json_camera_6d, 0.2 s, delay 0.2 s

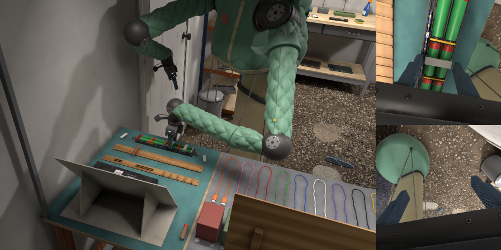R -94 -270 2002, 19 71 68, -36 -59 72, 110. L -78 87 1578, -11 81 58, 32 -52 79, 54. Base. Camera 1004, 6 -82 -57
{"right": {"position": [-0.094, -0.270, 2.002], "rotation": [-0.913, 0.380, -0.149, -0.363, -0.589, 0.722], "gripper": 0.110}, "left": {"position": [-0.078, 0.087, 1.578], "rotation": [-0.940, -0.271, 0.205, 0.323, -0.523, 0.789], "gripper": 0.054}, "base": [0.000, 0.000, 0.000]}

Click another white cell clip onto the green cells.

{"right": {"position": [-0.094, -0.270, 2.002], "rotation": [-0.913, 0.380, -0.149, -0.363, -0.590, 0.721], "gripper": 0.110}, "left": {"position": [-0.078, 0.084, 1.576], "rotation": [-0.941, -0.271, 0.205, 0.323, -0.522, 0.790], "gripper": 0.060}, "base": [0.000, 0.000, 0.000]}
